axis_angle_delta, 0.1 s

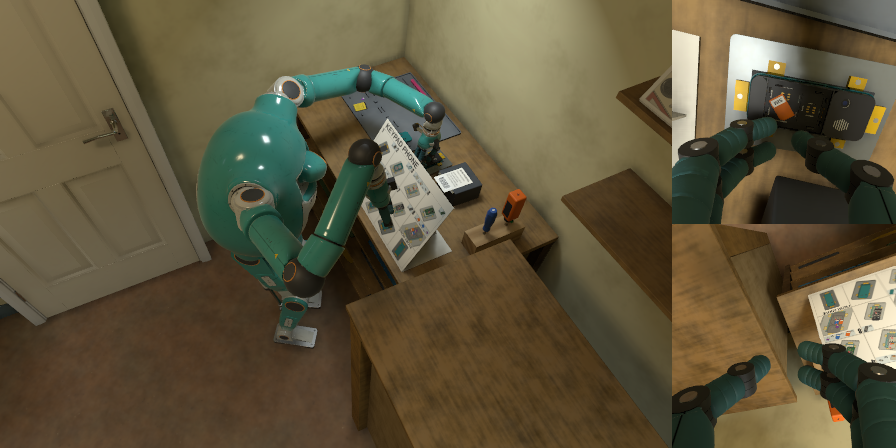R 391 -256 1236, 26 2 -97, -23 97 -4, 22, tips 0 -20 145, 12 19 146, -12 19 147. L 522 279 875, -1 0 -100, 76 65 -1, 12, tips 0 15 145, 12 -14 147, -12 -14 147. Base. Camera 379 -1019 2275, -9 57 -82, 99 11 -3

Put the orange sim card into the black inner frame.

right position: 0.0 0.0 0.0; gripper: 2.2; thumb: 0.0 0.0 0.0; index: 0.0 -0.1 0.0; middle: 0.0 0.0 0.0
left position: 0.2 -0.1 0.3; rotation: -0.45 -0.67 -0.60 0.1; gripper: 1.6; thumb: 0.0 0.4 0.0; index: 0.0 -0.4 0.0; middle: 0.0 -0.4 0.0
base: 0.0 0.0 0.0
